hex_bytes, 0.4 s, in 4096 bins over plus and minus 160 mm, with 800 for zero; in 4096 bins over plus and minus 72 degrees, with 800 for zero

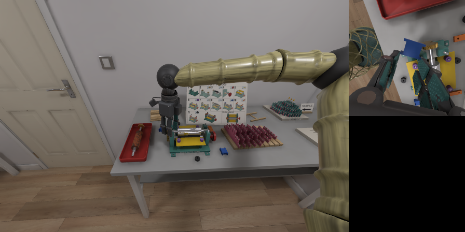R -20 341 413, -1 100 0, 47 0 88, 39. Base. Camera 511, 0 55 83, 100 0 0

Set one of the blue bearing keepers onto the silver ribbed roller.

7A5B898F08037FE520AD2800800800
